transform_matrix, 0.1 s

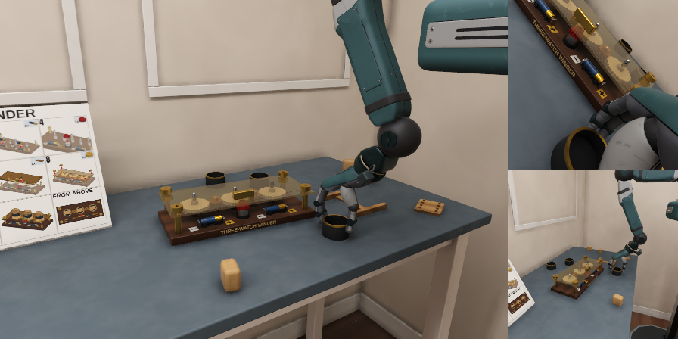R 373 83 32, 0 0 -100, 98 21 0, 51, tips 15 12 125, 24 78 125, 6 78 125. Base. Camera -186 591 385, 84 -45 -31, -48 -88 1
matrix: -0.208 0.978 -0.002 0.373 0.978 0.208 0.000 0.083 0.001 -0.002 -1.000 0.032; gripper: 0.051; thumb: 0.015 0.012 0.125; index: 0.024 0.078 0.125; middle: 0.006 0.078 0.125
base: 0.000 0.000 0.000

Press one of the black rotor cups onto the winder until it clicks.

matrix: -0.209 0.978 -0.002 0.373 0.978 0.209 0.001 0.083 0.001 -0.002 -1.000 0.043; gripper: 0.036; thumb: 0.018 0.052 0.113; index: 0.022 0.057 0.121; middle: 0.005 0.057 0.119
